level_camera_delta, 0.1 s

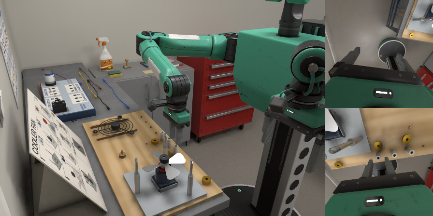R 52 519 797, 0 100 0, -45 0 89, 35. L 284 342 473, 0 100 0, -45 0 89, 110. Base. Camera 605, 0 44 90, 100 -1 0

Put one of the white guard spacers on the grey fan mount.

R501507499500499501500 L500500500500500500500 B500500500
